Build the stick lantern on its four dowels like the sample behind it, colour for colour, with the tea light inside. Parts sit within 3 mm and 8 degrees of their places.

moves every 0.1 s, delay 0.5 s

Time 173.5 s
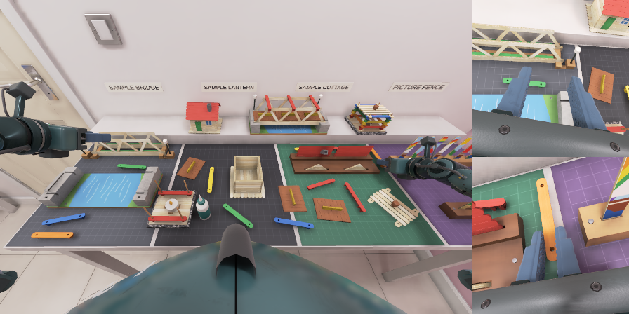C546 R641625364501564577600500499013e628554256 L408575340515564575598500480044e364531233 E500546

R500462500501500501500
R500470500
R500480500
R500489500
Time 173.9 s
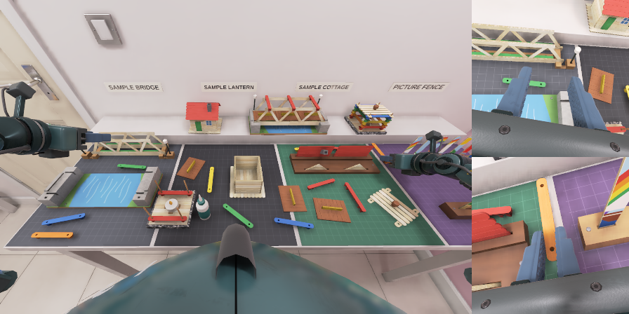C546 R641616364501565576600500499013e630549253 L408575340515564575598500480044e364531233 E500546

hold
hold
hold
hold
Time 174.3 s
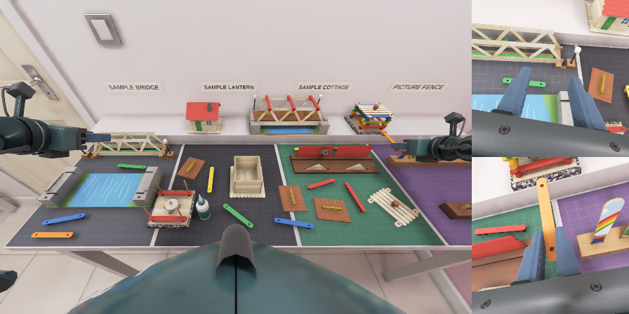C546 R641601364500564577600500500013e632545249 L408575340515564575598500480044e364531233 E500546

hold
R499501501
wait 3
B498502500
B491507500
